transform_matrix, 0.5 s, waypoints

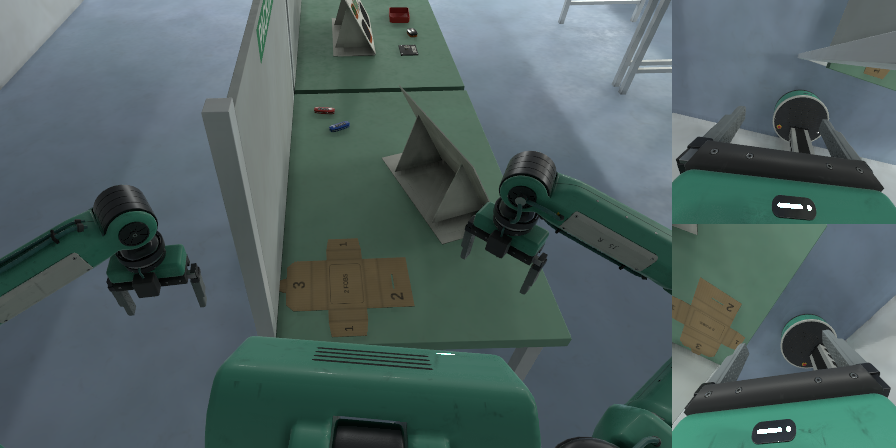R 475 -326 312, 0 0 -100, -77 -64 0, 110. L 481 260 315, 0 0 -100, 0 -100 0, 110. Base. Camera -19 24 980, 69 -8 -72, -13 -99 -1
right matrix: 0.642 -0.766 0.002 0.475 -0.766 -0.642 0.003 -0.326 -0.001 -0.003 -1.000 0.312; gripper: 0.110
left matrix: 1.000 0.000 -0.002 0.481 0.000 -1.000 0.000 0.260 -0.002 0.000 -1.000 0.315; gripper: 0.110
base: 0.000 0.000 0.000

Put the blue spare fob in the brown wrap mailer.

right matrix: 0.642 -0.766 0.001 0.474 -0.766 -0.642 0.005 -0.326 -0.003 -0.004 -1.000 0.313
left matrix: 1.000 0.000 -0.001 0.481 0.000 -1.000 0.001 0.260 -0.001 -0.001 -1.000 0.315
base: -0.021 -0.081 0.098
